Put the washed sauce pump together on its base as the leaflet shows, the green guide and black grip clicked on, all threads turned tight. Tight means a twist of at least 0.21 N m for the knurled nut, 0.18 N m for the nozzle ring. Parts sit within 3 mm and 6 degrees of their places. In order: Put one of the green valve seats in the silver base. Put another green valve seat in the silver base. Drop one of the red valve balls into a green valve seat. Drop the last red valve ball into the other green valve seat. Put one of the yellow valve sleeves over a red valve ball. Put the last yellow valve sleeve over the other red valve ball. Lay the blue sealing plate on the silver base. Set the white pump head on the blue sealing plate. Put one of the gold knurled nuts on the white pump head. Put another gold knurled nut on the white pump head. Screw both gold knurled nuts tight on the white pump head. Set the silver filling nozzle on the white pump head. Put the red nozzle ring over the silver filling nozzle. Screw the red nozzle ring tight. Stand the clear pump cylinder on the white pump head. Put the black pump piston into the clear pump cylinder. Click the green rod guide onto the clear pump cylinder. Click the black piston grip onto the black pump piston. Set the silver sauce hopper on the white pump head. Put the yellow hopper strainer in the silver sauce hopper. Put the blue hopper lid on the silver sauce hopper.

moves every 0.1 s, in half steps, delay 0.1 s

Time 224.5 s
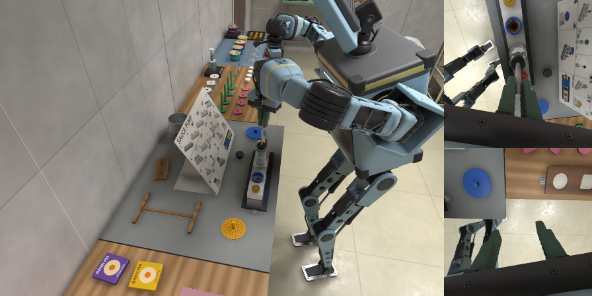C540 R558663582500600500496500600054e611625636 L535660469501600499418501557009e560594397

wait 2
L500518500
L500540500e494514498
L500558500e490520503
L500562500e488526503
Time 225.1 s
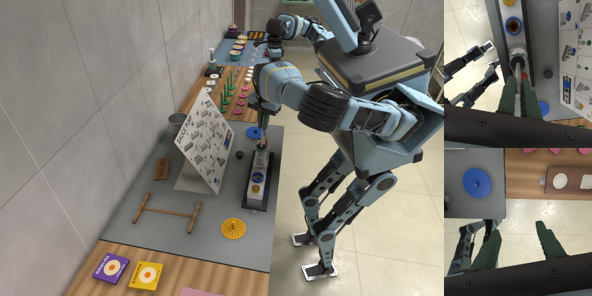C540 R558663582500600500496500600054e611625636 L535666469501600500418501557009e559597397

L500566500e486532503
L500566500e486532505
L500554500e490524503
L500538500
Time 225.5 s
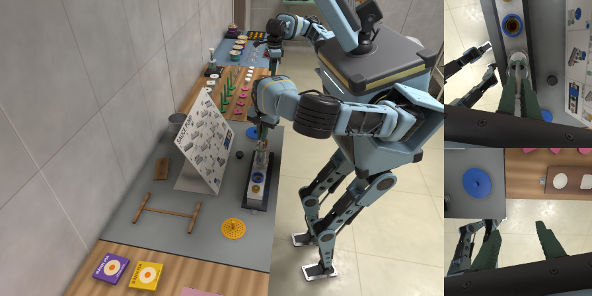C540 R558663582500600500496500600054e611625636 L535678469501600500418501557009e557602398

L500522500
hold
hold
hold
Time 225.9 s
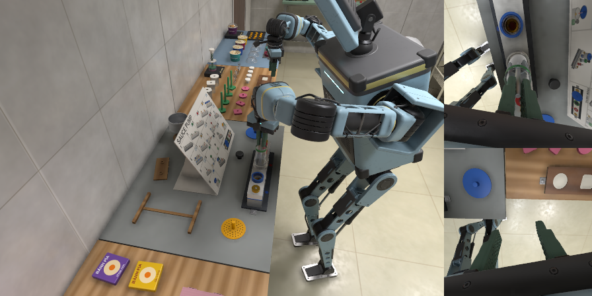C540 R558663582500600500496500600054e611625636 L535683469501600500418501557009e556605398

L498500500
hold
hold
hold
